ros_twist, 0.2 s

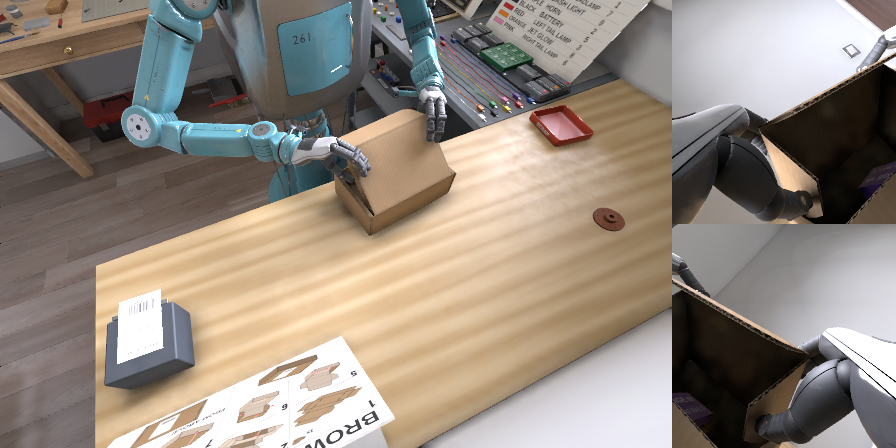R 484 -100 861, 67 48 -57, 52 25 82, 47, tips 16 16 125, 21 78 125, 4 77 125. L 485 98 859, 66 -49 -57, -51 26 -82, 47, tips 16 -16 124, 21 -79 125, 4 -77 125. Base. Camera 867 -354 1369, -48 25 -84, 51 86 -4

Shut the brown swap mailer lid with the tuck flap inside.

right_twist: {linear: {x: -0.004, y: -0.043, z: -0.017}, angular: {x: -0.03, y: -0.05, z: 0.00}}
right_gripper: {position: 0.045}
right_thumb: {thumb_x: 0.000, thumb_y: 0.000, thumb_z: 0.000}
right_index: {index_x: 0.000, index_y: -0.005, index_z: 0.002}
right_middle: {middle_x: 0.000, middle_y: 0.000, middle_z: 0.000}
left_twist: {linear: {x: -0.010, y: 0.035, z: -0.012}, angular: {x: -0.01, y: -0.09, z: 0.01}}
left_gripper: {position: 0.046}
left_thumb: {thumb_x: 0.000, thumb_y: 0.000, thumb_z: 0.000}
left_index: {index_x: 0.005, index_y: 0.001, index_z: 0.002}
left_middle: {middle_x: 0.000, middle_y: 0.000, middle_z: 0.000}
cmd_vel: {linear: {x: 0.000, y: 0.000}, angular: {z: 0.00}}
